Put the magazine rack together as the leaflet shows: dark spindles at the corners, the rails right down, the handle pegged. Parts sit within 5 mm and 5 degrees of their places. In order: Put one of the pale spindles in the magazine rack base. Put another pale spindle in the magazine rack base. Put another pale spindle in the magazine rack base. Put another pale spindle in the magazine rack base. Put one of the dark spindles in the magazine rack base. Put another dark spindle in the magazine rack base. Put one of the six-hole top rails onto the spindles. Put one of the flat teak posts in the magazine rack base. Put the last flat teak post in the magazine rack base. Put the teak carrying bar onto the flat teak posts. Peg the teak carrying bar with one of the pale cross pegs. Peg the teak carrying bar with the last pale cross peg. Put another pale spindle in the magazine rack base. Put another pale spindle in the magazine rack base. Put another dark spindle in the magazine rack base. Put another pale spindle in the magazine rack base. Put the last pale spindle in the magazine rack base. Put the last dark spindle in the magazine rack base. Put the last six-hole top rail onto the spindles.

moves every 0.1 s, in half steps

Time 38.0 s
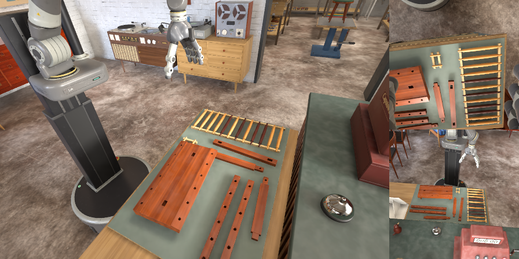C540 R483583456500600500559500581153t500408676i530590678m500590678r470590678e391478451

hold
B500500503
B500500510
B501500521
B502500531
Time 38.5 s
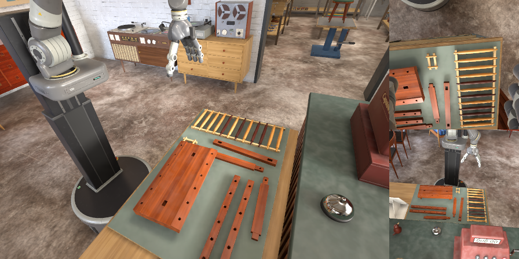C540 R484583462500600500556500583153t500408676i530590678m500590678r470590678e392478453

R501500503 B502500540
B502500549
R499500504 B503500557
B503500563
B503500568
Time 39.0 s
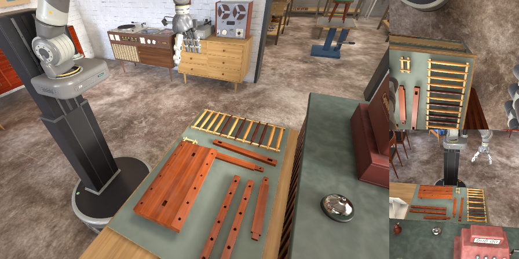C540 R484583495500600500537500593153t500408676i530590678m500590678r470590678e396478465

B503500573
B504500576
B504500577
R500500500 B503500577
B503500576
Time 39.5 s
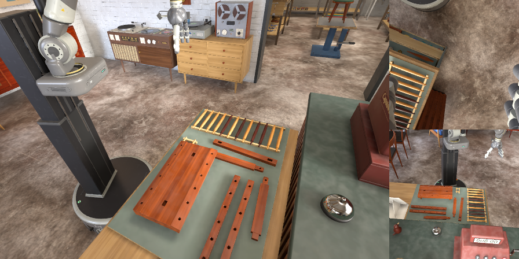C540 R473583538500600500508500600153t500408676i530590678m500590678r470590678e398478483

B504500574
B504500570
B503500564
B502500558
B502500550
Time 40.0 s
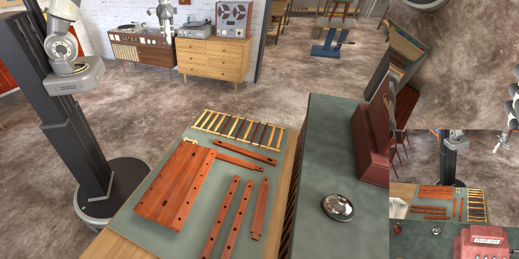C540 R454583570500600500483500598153t500408676i530590678m500590678r470590678e395478499

R501498498 B502500542
R503500497 B502500533
B502500523
R501500498 B501500513
R503500497 B502500505
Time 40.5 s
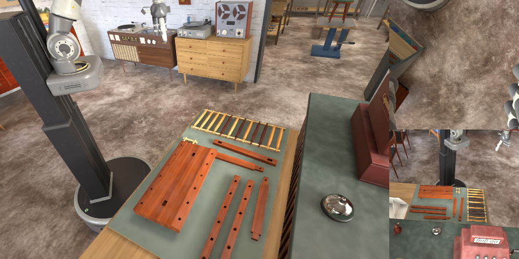C540 R446583581500600500473500596153t500408676i530590678m500590678r470590678e392478506

B510500501
B523500501
B536500503
B546500504
B554500505
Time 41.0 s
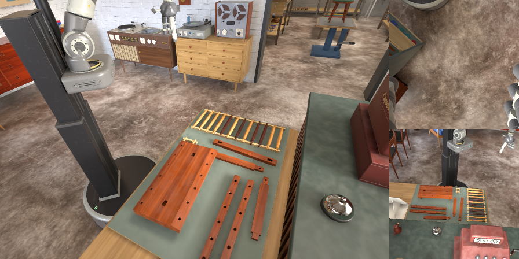C540 R462583586500600500473500596153t500408676i530590678m500590678r470590678e406478510

B559500506
R502500501 B560501506
B558501506
B553500504
B545500502
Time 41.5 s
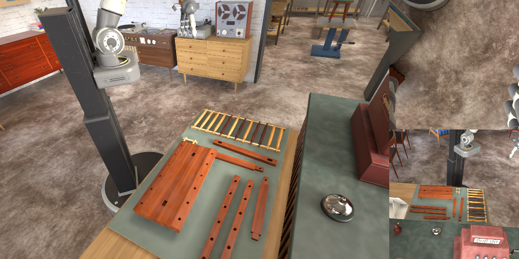C540 R491583598500600500471500596153t500408676i530590678m500590678r470590678e436478520

B534500503
B522500502
hold
B502500495
B501500485
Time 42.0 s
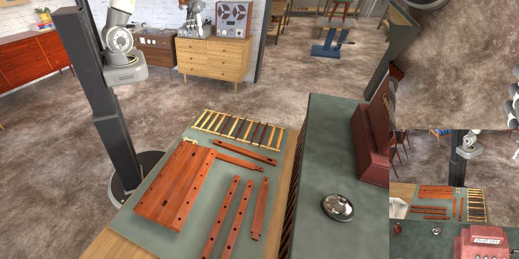C540 R498582599500600500471500596153t500408676i530590678m500590678r470590678e447478523

B502500474
R505502498 B502500464
B503500455
B504500447
R503500499 B504500440
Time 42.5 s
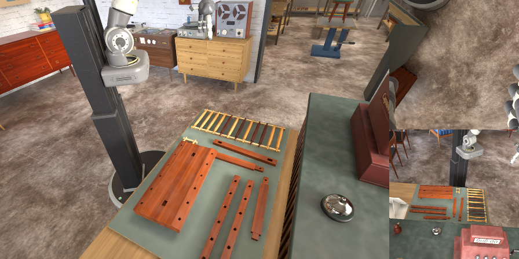C540 R517583581500600500487500599153t500408676i530590678m500590678r470590678e452478515

B505500434
B505500429
R501500498 B506500426
R499500497 B506500423
B506500422
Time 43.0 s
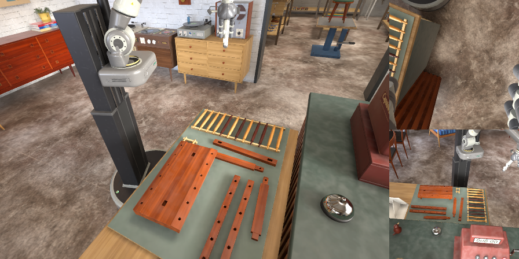C540 R541583542500600500516500599153t500408676i530590678m500590678r470590678e460478498

B506500423
B506500426
B505500429
B505500434
B505500440
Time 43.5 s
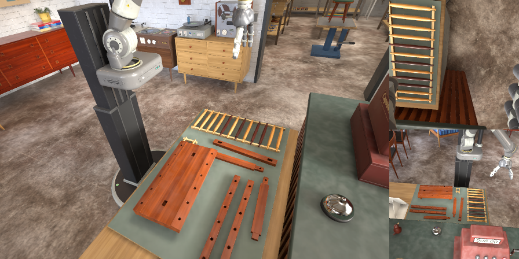C540 R553583500500600500542500591153t500408676i530590678m500590678r470590678e463478480

B504500447
B503500455
R499498502 B503500465
B502500475
R501500503 B501500485
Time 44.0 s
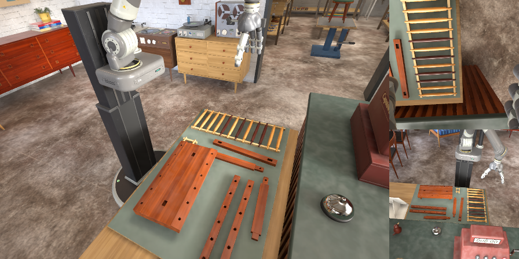C540 R554583478500600500555500584153t500408676i530590678m500590678r470590678e462478469

R499500504
R499500504
hold
hold
hold
R498500499t500501500i500499500m500499500r500499500
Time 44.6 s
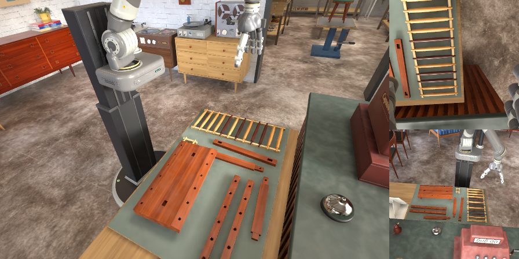C540 R554583478500600500555500584153t500408676i530590678m500590678r470590678e462478468

R487498501500504500500t500509500i500491500m500491500r500491500
R471498502500510500500t500512500i500488500m500488500r500488500
R448508501500518500500t500511499i500489499m500489499r500489499
R428522502500528500500t500508499i500490499m500490499r500490499
R419532503500532500500t500507500i500489500m500489500r500489500
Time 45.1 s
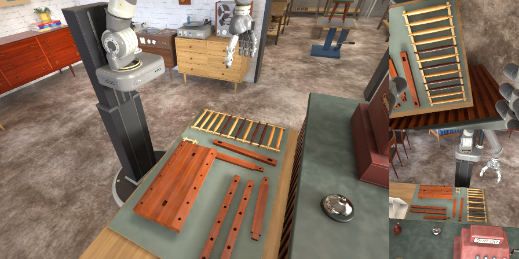C540 R543585478500600500566500575131t500421676i530575678m500575678r470575678e454474471

R417540504500534500500t500506500i500488500m500488500r500488500
R417548504500536500500t500507500i500488500m500488500r500488500
R417554504500536500500t500507499i500488500m500488500r500488500
R419560503502536501500t500508499i500488500m500488500r500488500
R424564503502536501500t500509499i500488500m500488500r500488500
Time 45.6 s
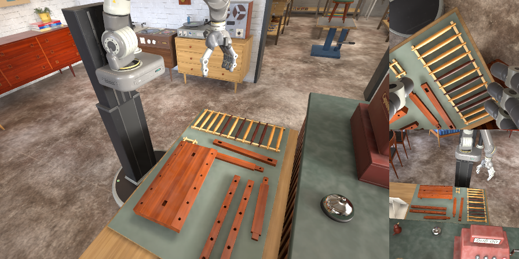C540 R520600480501600500588499547103t500431676i530557678m500557678r470557678e442469474

R431568501500536500500t500510500i500488500m500488500r500488500
R437570501500536500500t500511500i500488500m500488500r500488500
R446572501500536500500t500511500i500488500m500488500r500488500
R457574500500536500500t500511500i500488500m500488500r500488500
R467576502500536500500t500510500i500488500m500488500r500488500
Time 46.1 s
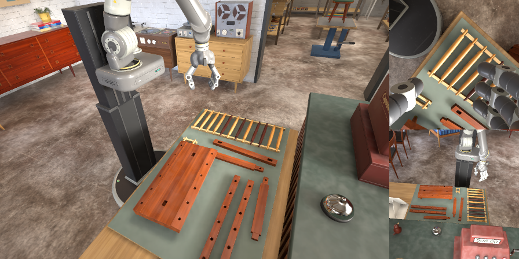C540 R504620480501600500599499513070t500445676i530539678m500539678r470539678e446470475

R475574499500534500500t500512500i500488500m500488500r500488500
R484574498500536500500t500512500i500488500m500488500r500488500
R490574498501536498500t500512500i500489500m500489500r500489500
R496570499499536497500t500512500i500495500m500495500r500495500
R499566497499536497500t500512500i500496500m500496500r500496500
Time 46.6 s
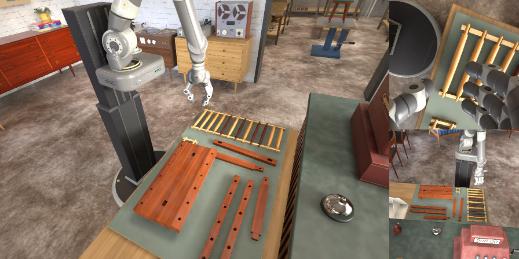C540 R500641479501600500598499478038t500462676i530522678m500522678r470522678e465479476

R496562499501534498500t500512500
R496556499501530498500t500512500
R496546499499520497500t500506498i500496499m500496499r500496499
R496534499498510499500t500502500i500499500m500499500r500499500
R498516499t500504499i500498499m500498499r500498499
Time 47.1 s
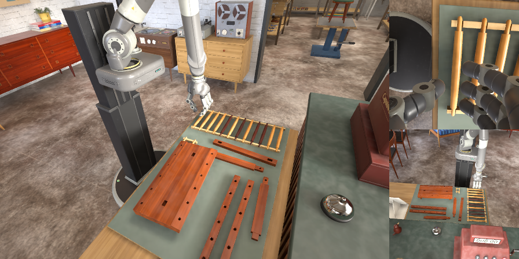C540 R499655479501600499590499456021t500475675i530519678m500519678r470519678e479489480

R498504499t500512496i500495498m500495498r500495498
Rt500501500i500501500m500501500r500501500
Rt500505499i500498500m500498500r500498500
R502502501t500496502i500504501m500504501r500504501
R503512499t500497502i500503501m500503501r500503501
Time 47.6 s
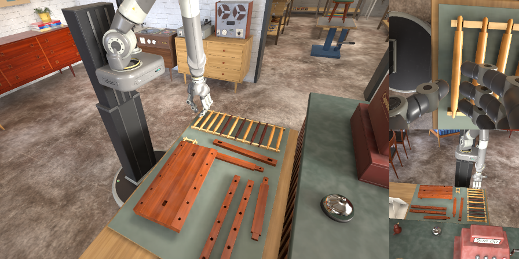C540 R499656479501600499590498456014t500480674i530517677m500517677r470517677e480490480

R504522500
R504534501
R502540501
R500534500
R498522499t500504500i500496500m500496500r500496500
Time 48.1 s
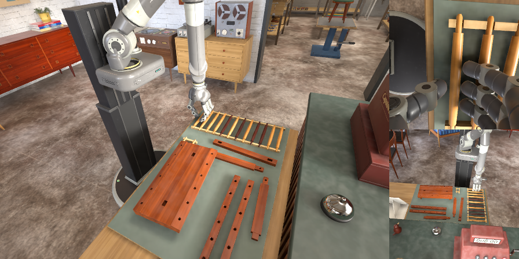C540 R499665479501600499590499456020t500477676i530520678m500520678r470520678e487498481

R498510499501500498500t500505500i500495500m500495500r500495500
R500506500t500505500i500501500m500501500r500499500
Rt500505500i500502500r500502500
Rt500504498i500497499m500498499r500498499
Rt500514494i500490497m500491498r500491497
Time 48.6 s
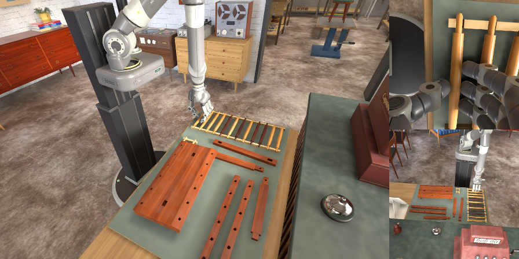C540 R499666479502600499590497456013t500483676i530518678m500518677r470518678e488499481

Rt500523488i500484495m500485495r500485495
Rt500526486i500484494m500484494r500484494
hold
hold
R497486501t500525487
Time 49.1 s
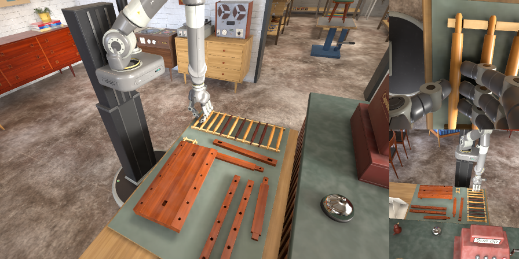C540 R500666479502600499590498456009t500484675i530516677m500516677r470516677e488499481

R500468500
R504440495503504499500
R510416487503510497500
R516404474507518494500
R519402467512524492500
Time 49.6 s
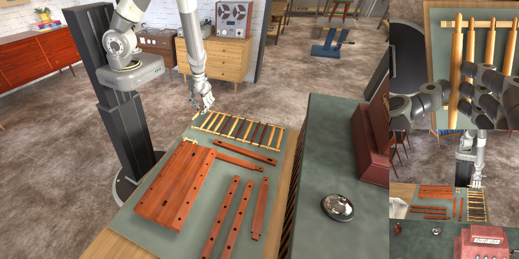C540 R502648476505600502586496449009t500484675i530516677m500516677r470516677e472484474

R520406460514526491500e397442440
R517410457514528491500e399452461
R514414452517528489500e404460476
R513418445520528486500e412468489
R509428439521526485500e427476495
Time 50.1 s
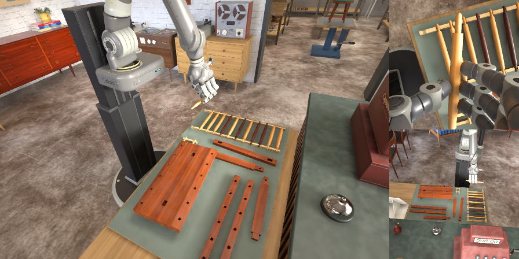C540 R506623464518597513569497428009t500484675i530516677m500516677r470516677e444471465

R506438434522524483500e441484492
R502452428522524481500
R499464420523522479500
R495474414522520476500
R493486414521520474500
